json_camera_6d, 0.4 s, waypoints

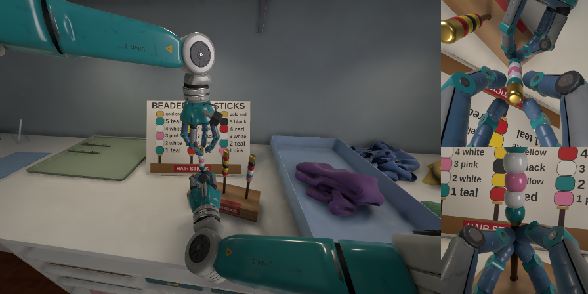R -54 89 447, -17 -49 85, 70 55 46, 3, tips 0 -8 121, 10 0 122, 0 9 122, -10 0 122. L -54 0 404, 0 87 50, -23 49 -84, 26, tips 0 20 123, 19 0 123, 0 -20 123, -20 0 123. Base. Head 0 30. Camera 401, 0 -87 -50
{"right": {"position": [-0.054, 0.089, 0.447], "rotation": [0.691, -0.676, -0.256, 0.703, 0.547, 0.455], "gripper": 0.003, "thumb": [0.000, -0.008, 0.121], "index": [0.010, 0.000, 0.122], "middle": [0.000, 0.009, 0.122], "ring": [-0.010, 0.000, 0.122]}, "left": {"position": [-0.054, 0.000, 0.404], "rotation": [0.974, 0.115, -0.196, -0.227, 0.488, -0.843], "gripper": 0.026, "thumb": [0.000, 0.020, 0.123], "index": [0.019, 0.000, 0.123], "middle": [0.000, -0.020, 0.123], "ring": [-0.020, 0.000, 0.123]}, "base": [0.000, 0.000, 0.000], "head": [0.000, 0.524]}

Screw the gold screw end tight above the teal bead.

{"right": {"position": [-0.055, 0.089, 0.447], "rotation": [0.690, -0.677, -0.254, 0.703, 0.546, 0.455], "gripper": 0.000, "thumb": [0.000, 0.011, 0.107], "index": [-0.019, 0.000, 0.098], "middle": [0.000, -0.021, 0.097], "ring": [0.019, 0.000, 0.098]}, "left": {"position": [-0.055, 0.000, 0.404], "rotation": [0.785, -0.315, 0.534, 0.620, 0.395, -0.678], "gripper": 0.027, "thumb": [0.000, 0.020, 0.123], "index": [0.020, 0.000, 0.123], "middle": [0.000, -0.020, 0.123], "ring": [-0.021, 0.000, 0.123]}, "base": [-0.001, 0.000, 0.000], "head": [0.001, 0.524]}
